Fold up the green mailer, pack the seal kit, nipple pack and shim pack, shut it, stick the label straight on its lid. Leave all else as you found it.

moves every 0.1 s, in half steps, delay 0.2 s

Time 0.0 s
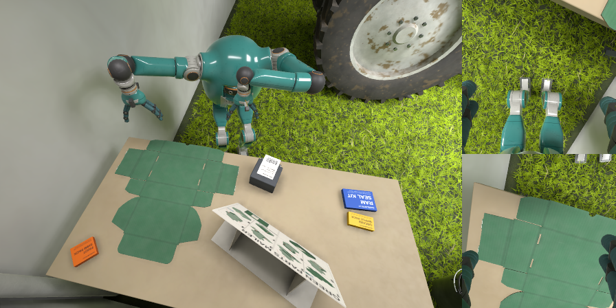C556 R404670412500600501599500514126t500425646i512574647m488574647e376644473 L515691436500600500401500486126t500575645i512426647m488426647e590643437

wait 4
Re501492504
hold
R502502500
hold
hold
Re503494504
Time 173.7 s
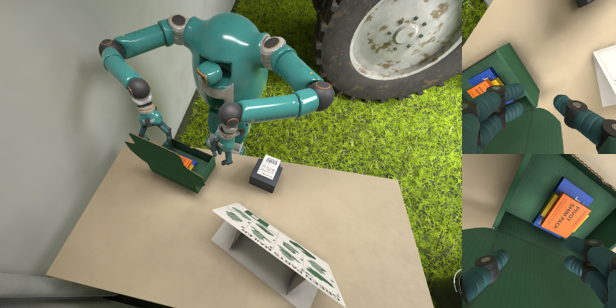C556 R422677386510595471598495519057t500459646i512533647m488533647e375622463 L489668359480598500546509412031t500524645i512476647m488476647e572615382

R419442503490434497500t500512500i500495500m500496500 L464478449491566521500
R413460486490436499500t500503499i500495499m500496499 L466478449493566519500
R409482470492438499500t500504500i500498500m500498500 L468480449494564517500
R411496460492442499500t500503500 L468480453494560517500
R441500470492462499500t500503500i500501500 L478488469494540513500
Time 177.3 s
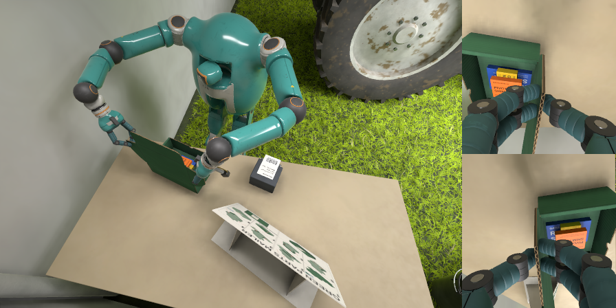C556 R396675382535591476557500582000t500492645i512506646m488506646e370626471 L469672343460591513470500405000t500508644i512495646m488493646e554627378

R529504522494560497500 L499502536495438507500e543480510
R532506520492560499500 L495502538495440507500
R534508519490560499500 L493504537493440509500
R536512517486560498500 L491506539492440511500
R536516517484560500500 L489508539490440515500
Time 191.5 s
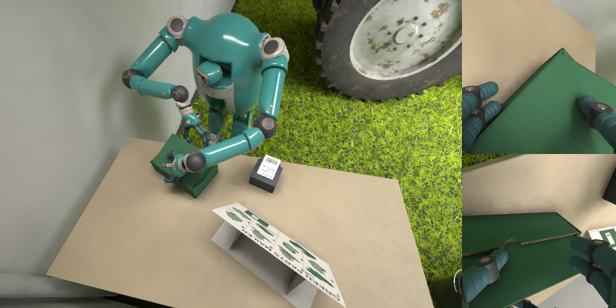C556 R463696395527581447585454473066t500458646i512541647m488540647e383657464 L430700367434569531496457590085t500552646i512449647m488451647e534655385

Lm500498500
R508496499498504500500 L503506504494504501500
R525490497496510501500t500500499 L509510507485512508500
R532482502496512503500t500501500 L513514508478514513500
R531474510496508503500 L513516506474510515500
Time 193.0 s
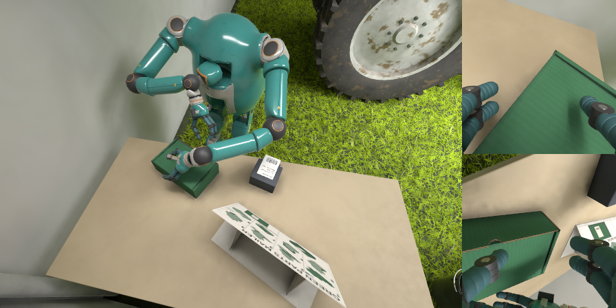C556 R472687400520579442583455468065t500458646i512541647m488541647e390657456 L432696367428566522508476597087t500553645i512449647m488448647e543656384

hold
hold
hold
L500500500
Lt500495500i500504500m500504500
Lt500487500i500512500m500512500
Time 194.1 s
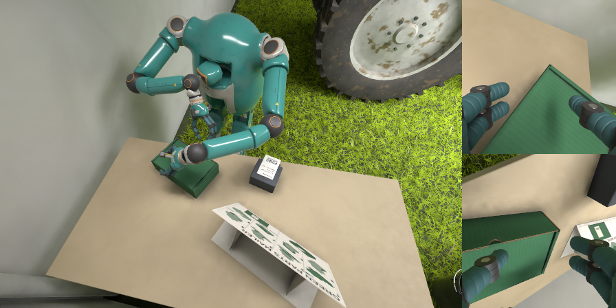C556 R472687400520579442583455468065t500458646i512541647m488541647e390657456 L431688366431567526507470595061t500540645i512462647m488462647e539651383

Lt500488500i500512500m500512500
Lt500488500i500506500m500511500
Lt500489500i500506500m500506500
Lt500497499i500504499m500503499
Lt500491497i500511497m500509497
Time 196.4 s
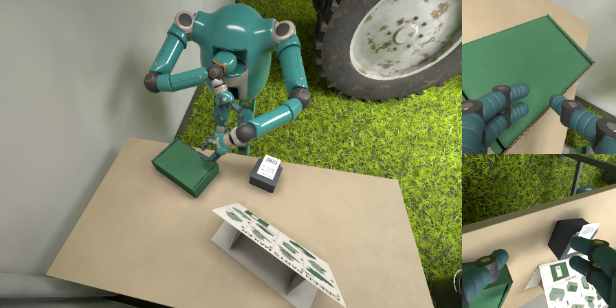C556 R505687423534579449589455490065t500458646i512541647m488541647e412657457 L474687380426567508484471594021t500520646i512482646m488482647e575651422

hold
hold
hold
hold
hold
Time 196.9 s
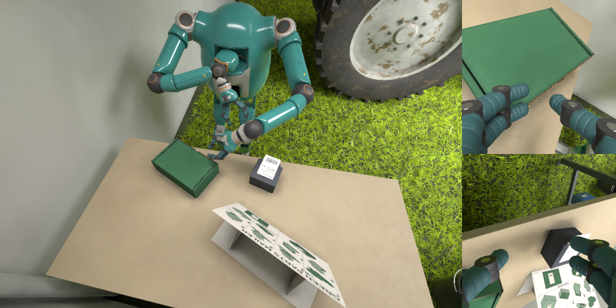C556 R508687425536579450589455492065t500458646i512541647m488540647e415657457 L478688381426567506481470593021t500520646i512482646m488481647e578651428

hold
L541506508479506493500
L583512515460512485500
L600516519452512483500
L596518519452514483500
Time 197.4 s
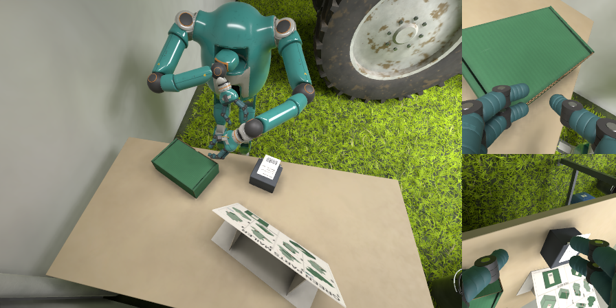C556 R508687425536579450589455493065t500458646i512541647m488540647e415657457 L482688382428569503482477596021t500520646i512482646m488481647e582651429

L594518519452514481500
L594516519452512481500
L596518519452514483500e588476552
L598520519454514484500
L596520519454512482500
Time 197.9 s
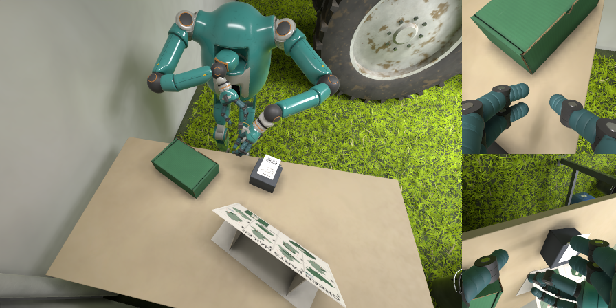C556 R508687425536579450589455493065t500458646i512541647m488540647e415657457 L509693387439576476493524597021t500520646i512482646m488481647e609647439

L594516519452512481500
L595518517452514483500
L597520517452514483500
L597520517452512481500
L588518518456512482500
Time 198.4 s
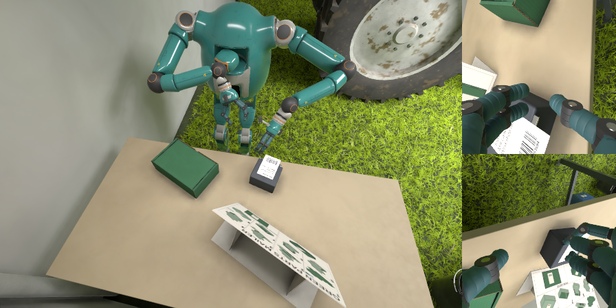C556 R509687425536579450589455493065t500458646i512541647m488541647e415657457 L536699391447568450511564576021t500520646i512482646m488481647e630642458

L555512511471508490500
hold
hold
hold
L500500500
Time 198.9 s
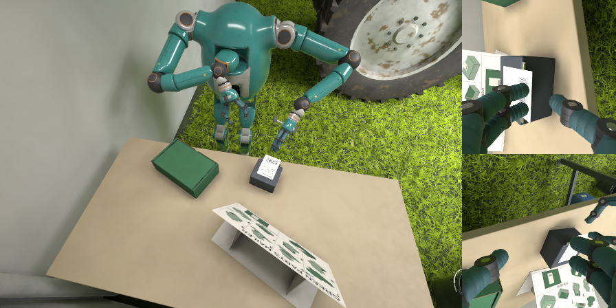C556 R509687426536579450589455493065t500458646i512541647m488541647e415657457 L553702394449556435525582551021t500520646i512482646m488481647e639642474

hold
L496506485
L490518454
L485522444500502500500
L486516454
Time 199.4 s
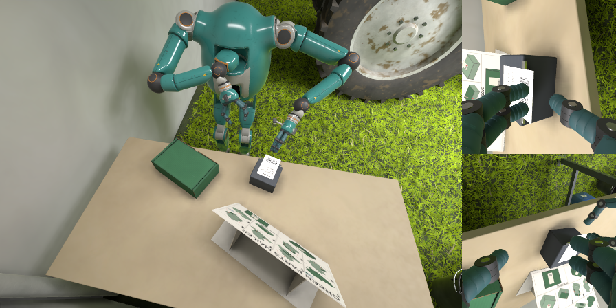C556 R509687426536579450589455493065t500458646i512541647m488541647e415657457 L552704389449556435525582552021t500520646i512482646m488481647e637644471

L489506474t500495500i500505500m500505500
L495500491
L500496498t500495500i500505500m500505500
Lt500495500i500505500m500505500
Lt500495500i500505500m500505500
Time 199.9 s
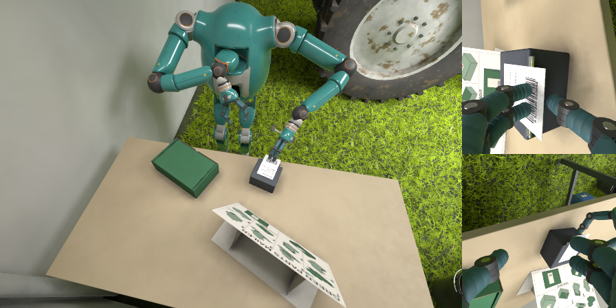C556 R509687425536579450589455493065t500458646i512541647m488541647e415657457 L550706383449556435525582551014t500516646i512485647m488485647e634646466

R500500500 Lt500495500i500505500m500505500
Lt500495500i500505500m500505500
Lt500494500i500505500m500501500
Lt500498499i500501500m500503499
L500502500t500494497i500503498m500506497
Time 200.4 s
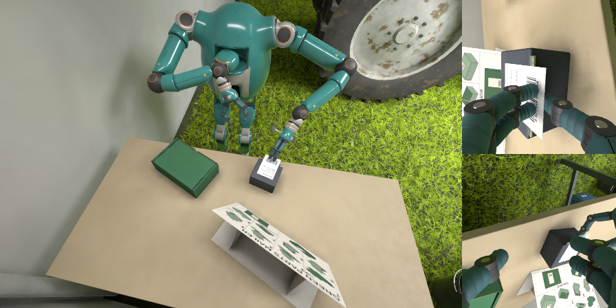C556 R509687426536579450589455493065t500458646i512541647m488541647e415657457 L550705383449556435525582551002t500510646i512492647m488490647e634645466

Lt500491495i500507497m500509496
Lt500490494i500508496m500510495
L500500500t500491495m500510496
L500490500
L498478498
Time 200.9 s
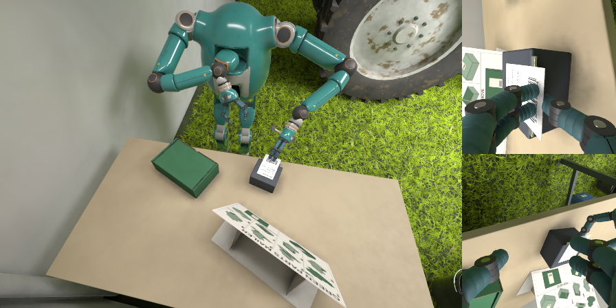C556 R509687425536579450589455493065t500458646i512541647m488541647e415657457 L550705383448556435525582551000t500508645i512493646m488491646e634645466

L499470496m500508497
L499466496
L499464494
L497462494
L495458493
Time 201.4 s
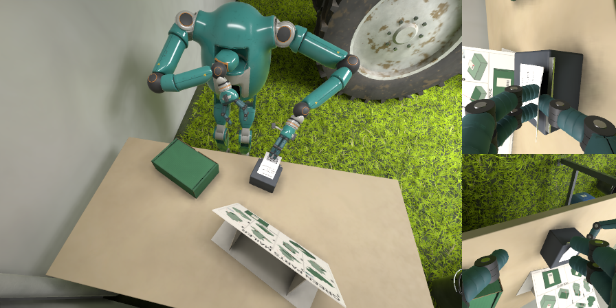C556 R509687425536579450589455493065t500458646i512541647m488541647e415657457 L549698382449556435525582551000t500506644i512493646m488493646e634641464

L497456494
L499450496
L501450496e501454496
L500468498
L500488500
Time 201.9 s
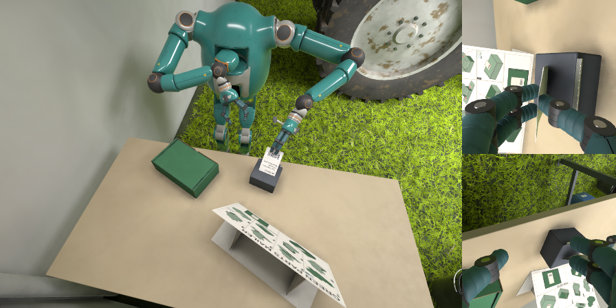C556 R509687425536579450589455493065t500458646i512541647m488541647e415657457 L549686380449556435525582551000t500506644i512493646m488493646e635632463

hold
hold
R470490484506504499500t500503500i500497500m500497500 L457492502498502502500
R438484465512508498500t500505500 L412484506494504503500
R423482457515510496500t500502500 L392480508491504505500
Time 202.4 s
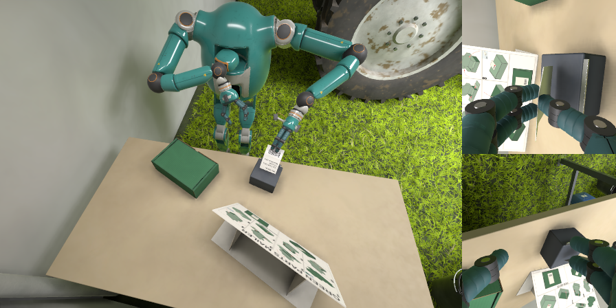C556 R508687425536579450589455492065t500458646i512541647m488540647e415657457 L548683380449556435525582551000t500506644i512493646m488493646e635628463

R425482458515510496500t500505499i500496499m500496499 L394480508491504505500
R429480460515510496500t500499500i500499500m500499500 L398480509491504505500t500494498i500508497
R429480460516510498500t500499500 L398484509491504505500e438550449
R427482460516508498500 L398488509493504505500
R427482458515508496500m500501500 L396492508493506505500
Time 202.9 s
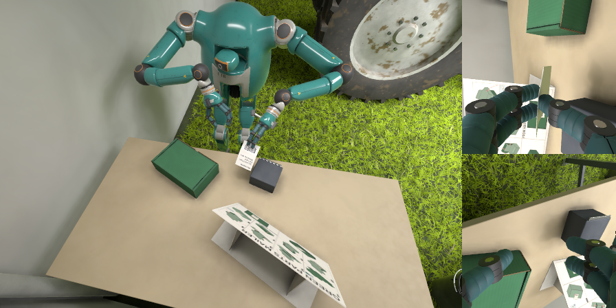C556 R488682414534584458586454478057t500462645i512537646m488537646e401650463 L520678383443549434524587544000t500507644i512494646m488493646e624643451

R427482458515510496500 L398498511491506505500
R427480460514510498500 L398500511491504505500
R427480460514510498500 L398506511493504505500e413544470
R427482458514510498500 L398510509493504505500
R427482458514510498500 L398514509491506505500
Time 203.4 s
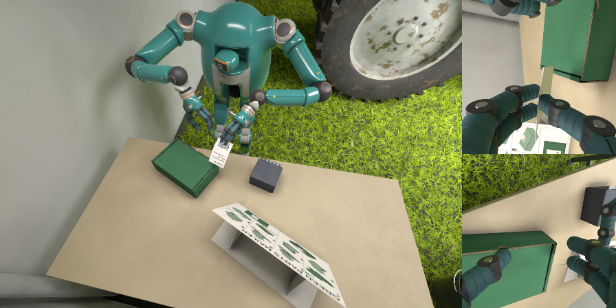C556 R468677404533589468582456464059t500461645i512538647m488538647e392643467 L491676385438542433522590537000t500507644i512494646m488493646e603657440

R427480460514510498500 L400518509492506503500
R427480460515510496500 L400520511494504503500e410532496
R427482458515510496500 L398522511493504505500t500493497i500509496e409528500
R427484460514510498500 L398522509493506505500e410526506
R432484463512508498500 L406522508493506505500e416522511
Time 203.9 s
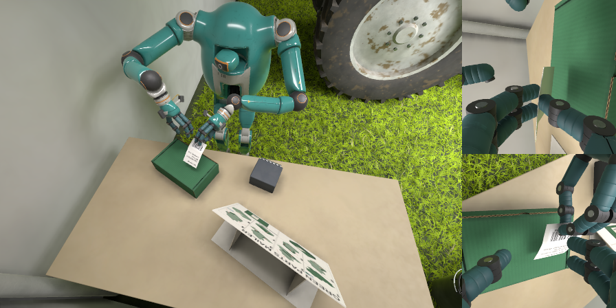C556 R448672393534591478577459451059t500461645i512538647m488538647e390637467 L463681388434535433520593530000t500507644i512494646m488493646e579668436

R459488476508506499500 L443510506
R487496492 L481504504
hold
hold
hold
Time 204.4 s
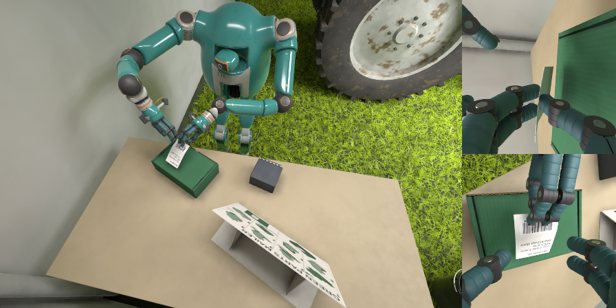C556 R436670387534592484574463444059t500461645i512538647m488538647e392633464 L447684389431531434518595526000t500507644i512494646m488493646e562672438

hold
L494520485499498506500
L490538470501494510500
L494538481505496507500
L500526500508498499500
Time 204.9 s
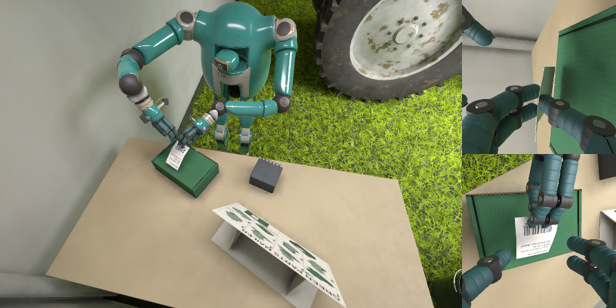C556 R436670387534593484574463444059t500461645i512538647m488538647e392633465 L447687387431529434515595526000t500507644i512494646m488493646e561673439

L507522511511500491500
L510522513516500488500
L510520513518500486500
L508520513518500488500
L505512509511500493500e502482486
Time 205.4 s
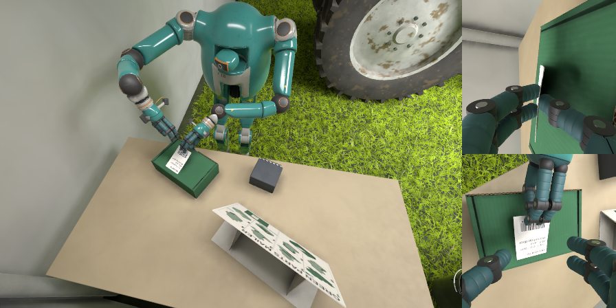C556 R436670387534593483574463444059t500461645i512538647m488538647e392633464 L448694387434539436519591536000t500507644i512494646m488493646e560675440

L501504504504500497500e501488490
Le501496496
L500500500
hold
hold
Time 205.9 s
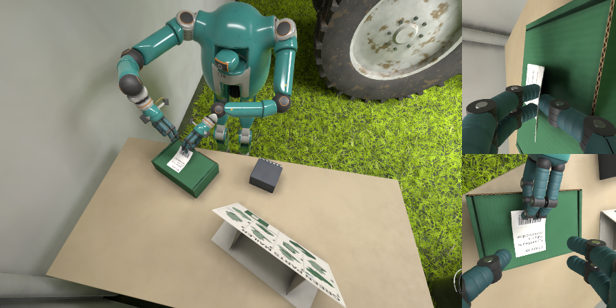C556 R436670387534593484574463444059t500461645i512538647m488538647e392633464 L449697389436546439523588542000t500507644i512494646m488493646e560671437

hold
L500500498
hold
hold
hold
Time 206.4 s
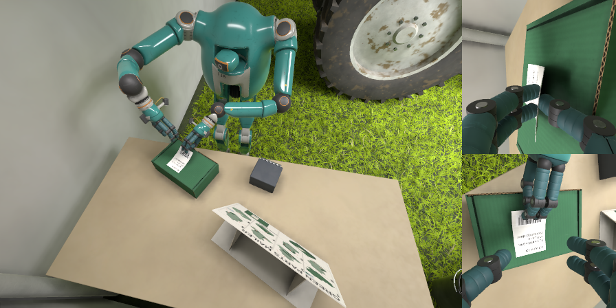C556 R436670387534593484574463444059t500461645i512538647m488538647e392633464 L449697389436546439523588542000t500507644i512494646m488493646e560671437

R499530480482500483500t500508500i500492500m500492500
R499560462462498467500t500512500i500488500m500488500
R496576457457498462500t500512500i500488500m500488500
R500574458460500464500t500504500i500497500m500496500 L498498500
R513584463473500476500t500507498i500494499m500494499
R524590471485500488500t500504500i500496500m500497500 Lt500494498i500509495
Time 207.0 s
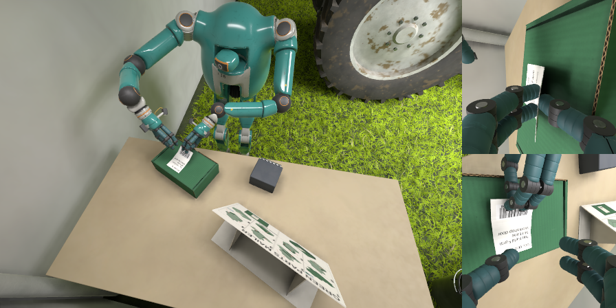C556 R436680380551579465565439455039t500472646i512528647m488528647e389646471 L448697389436546439523588542000t500507644i512494646m488493646e560671437

R520572483t500504500i500495500m500495500
R507548493498502500500t500506499i500495499m500495499
R500530500t500515495i500488497m500488497
R500524502t500502500i500498500m500498500
R500514500500500500500t500495502i500503501m500503501
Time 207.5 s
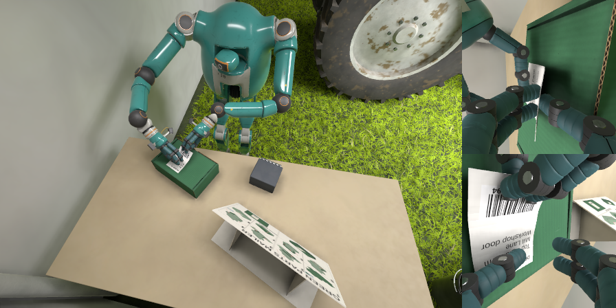C556 R440699373559567455556426463026t500478645i512521646m488522646e395660473 L449696389436546439523588542000t500507645i512495645m488493646e560671437

Rm500505502 Lt500495498i500506497m500505498
Rt500492502 L500498498t500498499i500502499m500502499
Rt500492502 L498498498t500501500i500499500m500499500
Rt500491502 L499496496t500502500i500498500m500498500
Rt500491503 L497496496504500499500t500501500i500500499m500499500
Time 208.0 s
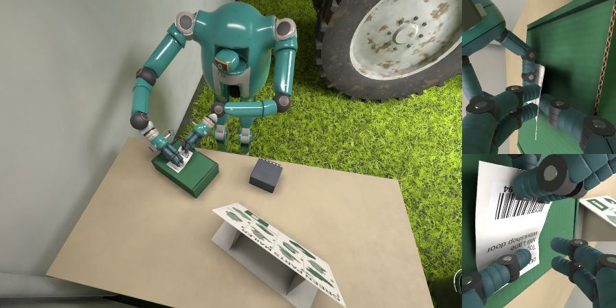C556 R440702373559567455556426464021t500483644i512521646m488521647e396662473 L449696389436546439523588542000t500507645i512494646m488493646e560671437

Rt500490503 L495498491522500485500t500502500i500499500m500498500
Rt500489503 L495500489540500469500t500507500i500494500m500493500
Rt500489503 L494500487551500462500t500509500i500492501
Rt500489503 L495500491551500464500t500509500
Rt500488503 L498498500533500478500t500508501i500496501
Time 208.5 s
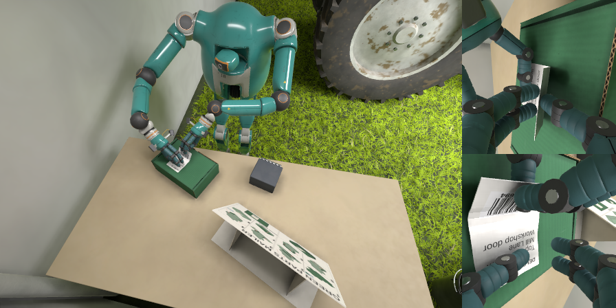C556 R440701373559567455556426464023t500481644i512521646m488521647e396662473 L448696387442562447532577555003t500511645i512492645m488490646e556662432

L501498506
Rt500487503 L503498508
Rt500486503 L503496510t500499500
R498510502 L505496511i500499500
Rt500486503 L505496511t500498499
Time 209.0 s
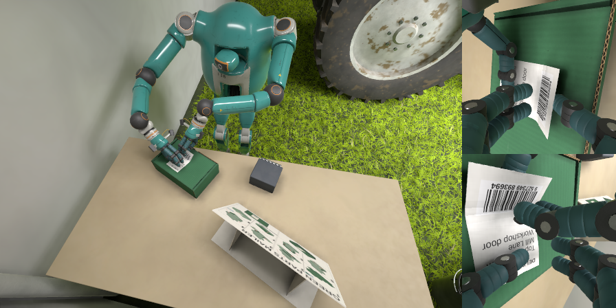C556 R440701373559567455556426464023t500481645i512521646m488521647e396662473 L448697387454581465543555571019t500521646i512485646m488485646e547652429

Rt500486503 L503496508t500498499
Rt500485503
Lt500498499
Rt500485503 Lt500498499
Rt500484503
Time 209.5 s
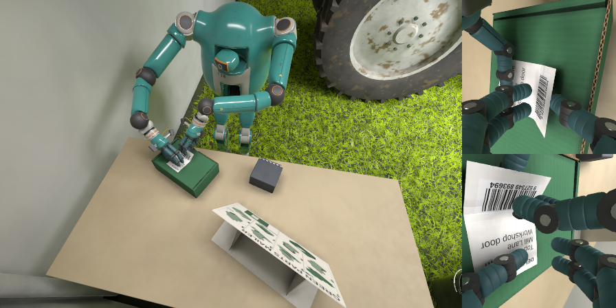C556 R441701373559567455556426464024t500480645i512521646m488521647e396662473 L449697388454581464543555571017t500519646i512484646m488485646e548653429

Lt500498499
hold
L499498504
Rt500484504
hold
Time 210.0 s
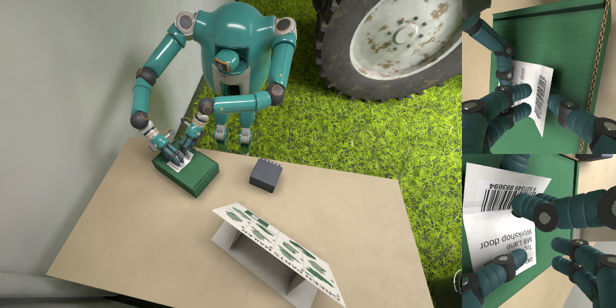C556 R441701373559567455556425464025t500479645i512521646m488521647e396662473 L449697389454581465543555571016t500517645i512484646m488485646e548653429

hold
Rt500484503 L500500502
L502500500500500500500
Lt500501500
hold
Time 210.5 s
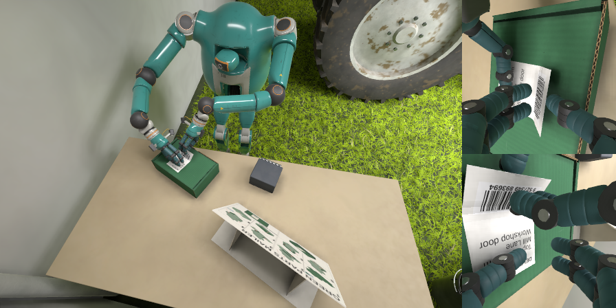C556 R441701373559566455556425464026t500478646i512521646m488521647e396661473 L449696389454581465543555571015t500516645i512484646m488485646e548653429

hold
hold
Rt500485502 L498502498
L496502497
hold
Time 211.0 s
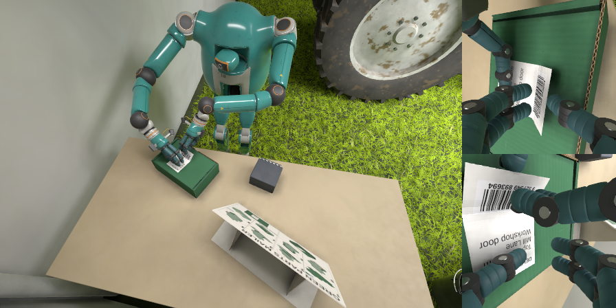C556 R441701373559566455556425464026t500478646i512521646m488521647e396662473 L449696389454581465543555571016t500517645i512484646m488485646e548653429

hold
hold
L502502502
Rt500486503 L503502504
L505502505
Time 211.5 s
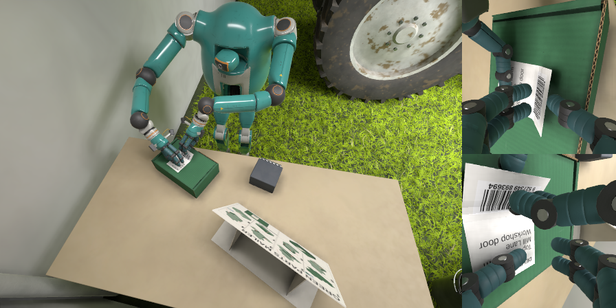C556 R441701373559566455556425464026t500478645i512521646m488521647e396662473 L449696389454581465543555571016t500517645i512484646m488485646e548653429

L503500504
L501500504
hold
hold
hold
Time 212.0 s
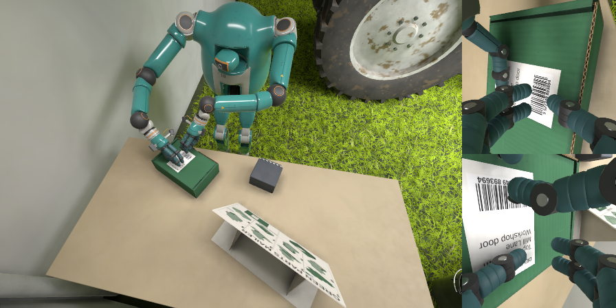C556 R441701373559566455556425464026t500478645i512521646m488521647e396662473 L450696391454581465543555571016t500517645i512484646m488485646e550653429

Rt500487502 L502500500
L503500504
L503502506
Rt500487503 L503502506
hold
hold
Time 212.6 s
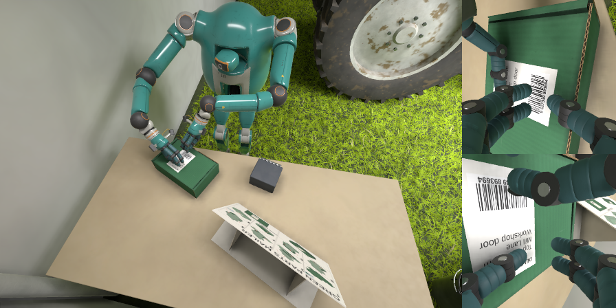C556 R441701373559567455556425464025t500478645i512521646m488521647e396662473 L451696392454581465543555571016t500517645i512484646m488485646e551654429

hold
R496512501 L509482495t500501500i500499500m500498500
R496510501 L524464489504500499500t500505500i500495500m500494500
L551462464509500493500t500512500i500488500m500488500
R496510501t500488503 L576468442516500488500
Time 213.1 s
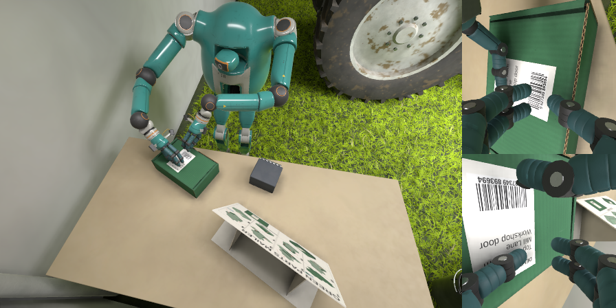C556 R441701373559566455556425464026t500478645i512521646m488521647e396662473 L452694392454582465543555571017t500518645i512484646m488484646e552653428

R496508501 L594470428520500487500e541454483
L599470424520500487500
R496508503 L601468423520500485500
R497508506t500491502 L594472428520500485500
R509508523 L556482455513500492500
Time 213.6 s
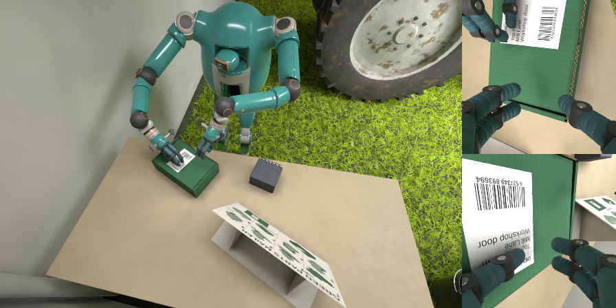C556 R441700373559567455556425464027t500476646i512521646m488521647e396661473 L475685375463590478548539578039t500529645i512472646m488473646e562643424

R525510542e476508531 L518496484
R534512551t500492501e475508535
R535512553t500493501
R535512553t500493501
R534512549t500494501
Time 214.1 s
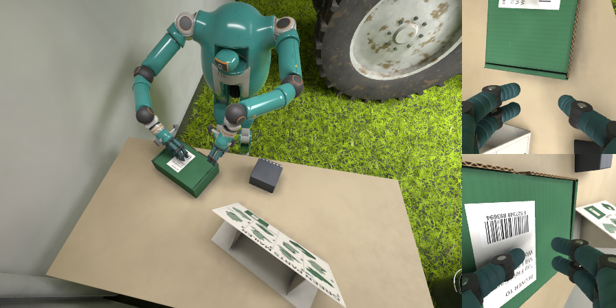C556 R445700381559567454556426464028t500476646i512521646m488521647e391662478 L486681368468593485550530581040t500529645i512472646m488473646e562638423

R522510533
Rt500494502
hold
Rt500495502
hold
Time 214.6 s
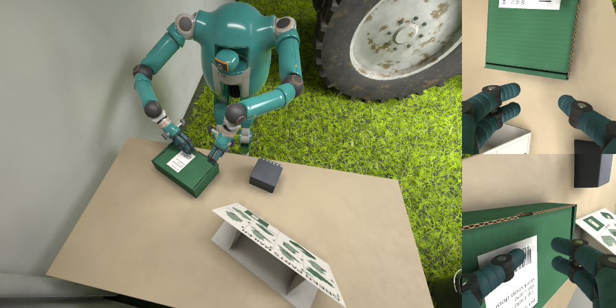C556 R451700389559567454556426464027t500477646i512521646m488521647e388664484 L486681368468593485550530581040t500529645i512472646m488473646e562637423

Rt500495501
Rt500495501 L500502500
hold
Rt500495501 L502502500
hold
Rt500496501
hold
R511508493
R529508478
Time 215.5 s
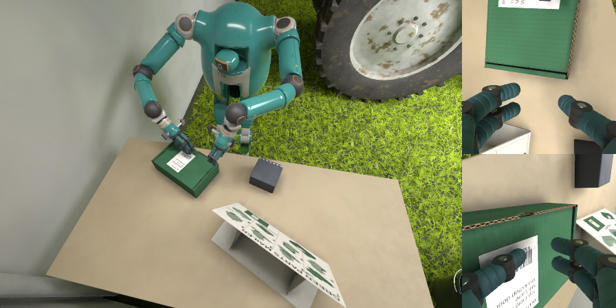C556 R451701389559567454556426464026t500477645i512521646m488521647e388664484 L486681368468593485550530581040t500529645i512472646m488473646e563638423

R527506463
R502506458
R478504457
R466504455
R466504455
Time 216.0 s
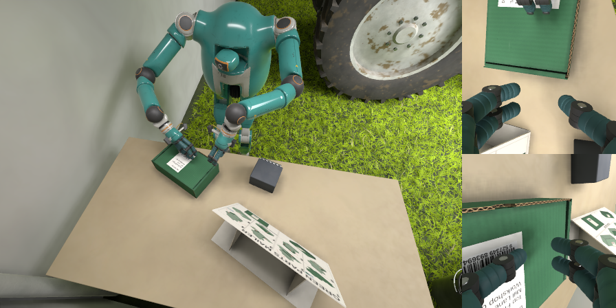C556 R454701381559567455556426464026t500478645i512521646m488521647e393664478 L486682368468593485550530581040t500529645i512472646m488473646e563638423

R466502453t500495502
R466502453
R466502453
R463504473
R457504504
